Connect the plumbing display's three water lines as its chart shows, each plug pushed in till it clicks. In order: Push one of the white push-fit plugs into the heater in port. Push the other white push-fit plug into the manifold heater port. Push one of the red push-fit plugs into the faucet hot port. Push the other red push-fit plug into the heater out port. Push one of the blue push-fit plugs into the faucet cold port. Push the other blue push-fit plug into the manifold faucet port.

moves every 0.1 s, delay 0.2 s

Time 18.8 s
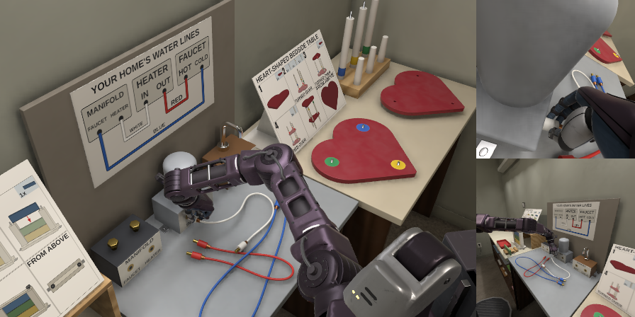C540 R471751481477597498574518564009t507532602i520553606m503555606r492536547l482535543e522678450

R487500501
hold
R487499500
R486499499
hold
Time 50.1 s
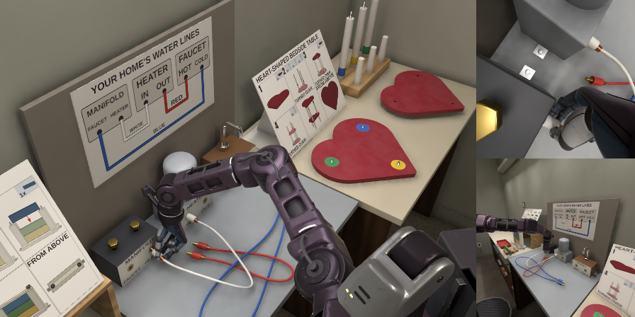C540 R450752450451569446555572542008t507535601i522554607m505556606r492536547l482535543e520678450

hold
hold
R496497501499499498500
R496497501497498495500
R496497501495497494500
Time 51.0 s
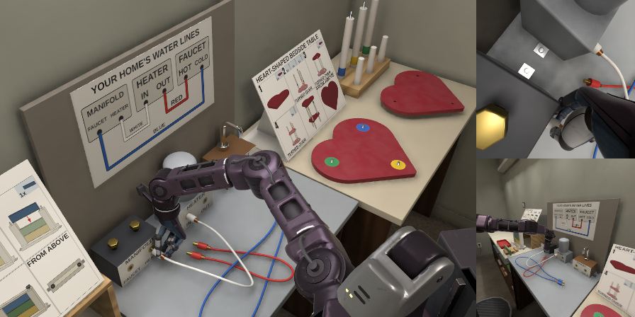C540 R450752451460569440560570540007t506535601i522553606m505556606r492536547l482535543e515682448

R495498501
hold
hold
hold
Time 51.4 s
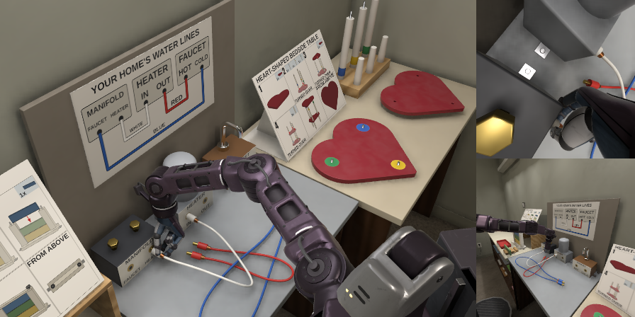C540 R450752451461569439561569539007t506535601i522553606m505556607r492536547l482535543e513683447

R495498501
R493498502
R491498503
R490497504m499470482
R488497504
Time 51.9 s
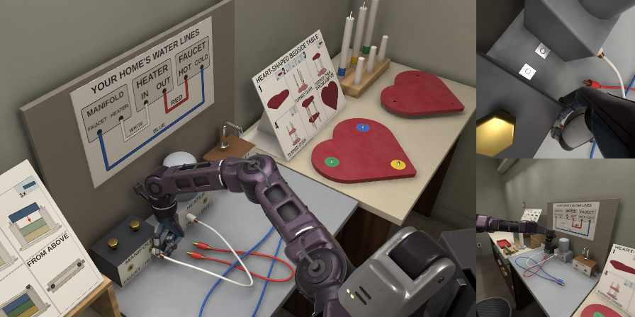C540 R450752452461569438561569539007t505535601i522553606m505557607r492536547l482535543e512683447

R487497505
R487496505
hold
R488496505e494497499
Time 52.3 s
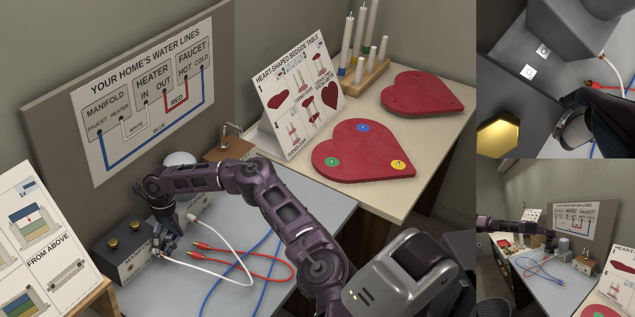C540 R449752452462569438562569539007t503536600i522553606m503557607r492536547l482535543e510684446

R488497505
hold
Rt516535474
hold
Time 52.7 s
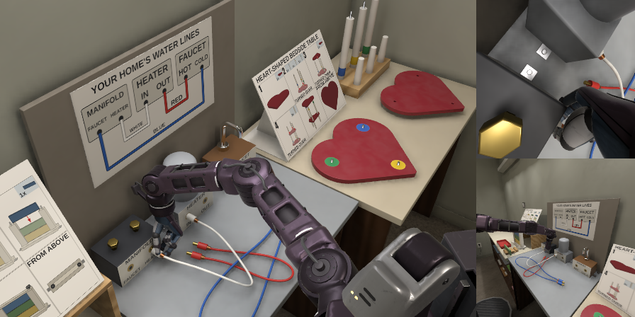C540 R449752452462569438562568539007t503537600i522553607m503558607r492536547l482535543e510684445

R488496504501500503500
R489495504500501502500
R488495503500502501500
R488494503499503501500e492497497
R487494503499502501500e489496496
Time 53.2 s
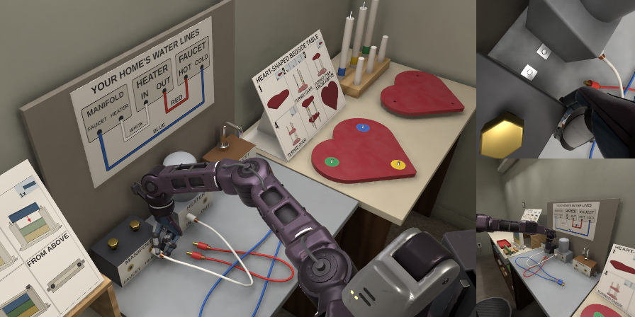C540 R449752452463569438563568538006t502537600i522554607m503558607r492536547l482535543e509684445

R488495503500501502500
R489496502
R491496502
hold
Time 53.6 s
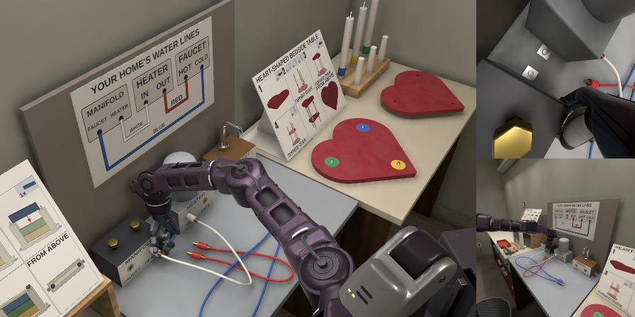C540 R447751452463569438566567535006t503538600i522554607m503559607r492536547l482535543e506683444

R491496502
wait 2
R496497500
R500499498
R503500496
